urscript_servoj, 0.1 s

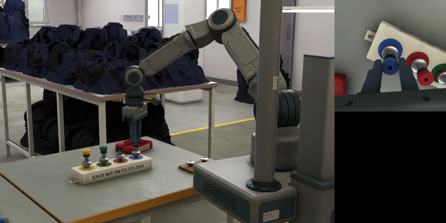R joints 8 49 54 100 -47 57 -156, 521 249 932, 0 -1 -100, -65 76 0, 25. Torso joints 546. Base. Camera -987 896 1373, 87 -45 -21, -46 -89 0
servoj([0.1421, 0.8584, 0.9363, 1.7431, -0.8245, 0.9888, -2.7238])
rq_move(198)
set_torso([0.546])
set_base([0.000, 0.000, 0.0000])

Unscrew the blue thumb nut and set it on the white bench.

servoj([0.1442, 0.8476, 0.9402, 1.7406, -0.8122, 0.9966, -2.7133])
rq_move(255)
set_base([0.000, 0.000, 0.0003])
